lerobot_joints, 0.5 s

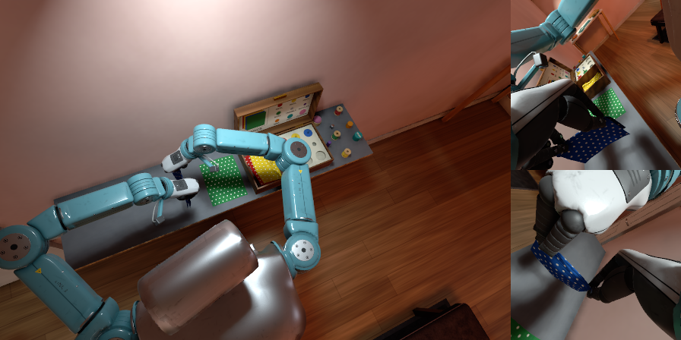R joints 95 29 -74 100 90 -65 -25, 508 -10 186, 23 0 -97, 0 100 0, 0, tips 11 37 125, 18 47 124, 6 45 63. L joints 123 28 -105 117 104 -41 1, 396 -20 187, 4 0 -100, -9 100 0, 0, tips 13 -36 125, 17 -50 125, 7 -45 65. Torso joints 252. Base. Camera 77 -25 1136, 32 -23 -92, -40 -91 9
{"right_j1.pos": 94.8, "right_j2.pos": 28.6, "right_j3.pos": -74.0, "right_j4.pos": 99.6, "right_j5.pos": 90.1, "right_j6.pos": -65.0, "right_j7.pos": -24.8, "right_grip.pos": 0, "right_thumb_x.pos": 10.7, "right_thumb_y.pos": 36.7, "right_thumb_z.pos": 124.8, "right_index_x.pos": 17.6, "right_index_y.pos": 47.0, "right_index_z.pos": 124.1, "right_middle_x.pos": 6.1, "right_middle_y.pos": 44.9, "right_middle_z.pos": 62.9, "left_j1.pos": 122.9, "left_j2.pos": 27.6, "left_j3.pos": -104.5, "left_j4.pos": 116.9, "left_j5.pos": 104.0, "left_j6.pos": -40.9, "left_j7.pos": 0.8, "left_grip.pos": 0, "left_thumb_x.pos": 12.8, "left_thumb_y.pos": -36.5, "left_thumb_z.pos": 125.5, "left_index_x.pos": 16.9, "left_index_y.pos": -49.7, "left_index_z.pos": 125.0, "left_middle_x.pos": 6.6, "left_middle_y.pos": -44.9, "left_middle_z.pos": 64.8, "t1.pos": 251.5, "forward.pos": 0.0, "left.pos": 0.0, "turn_left.pos": 0.0}

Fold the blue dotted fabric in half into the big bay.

{"right_j1.pos": 94.8, "right_j2.pos": 28.8, "right_j3.pos": -73.9, "right_j4.pos": 99.7, "right_j5.pos": 90.2, "right_j6.pos": -65.0, "right_j7.pos": -25.0, "right_grip.pos": 0, "right_thumb_x.pos": 16.6, "right_thumb_y.pos": 55.7, "right_thumb_z.pos": 118.4, "right_index_x.pos": 20.0, "right_index_y.pos": 35.0, "right_index_z.pos": 118.8, "right_middle_x.pos": 6.1, "right_middle_y.pos": 44.1, "right_middle_z.pos": 63.5, "left_j1.pos": 122.9, "left_j2.pos": 27.3, "left_j3.pos": -104.5, "left_j4.pos": 116.7, "left_j5.pos": 104.1, "left_j6.pos": -40.9, "left_j7.pos": 0.8, "left_grip.pos": 0, "left_thumb_x.pos": 15.1, "left_thumb_y.pos": -47.3, "left_thumb_z.pos": 122.6, "left_index_x.pos": 18.1, "left_index_y.pos": -41.1, "left_index_z.pos": 121.6, "left_middle_x.pos": 6.6, "left_middle_y.pos": -44.9, "left_middle_z.pos": 64.3, "t1.pos": 251.5, "forward.pos": 1.7, "left.pos": -71.1, "turn_left.pos": 0.0}
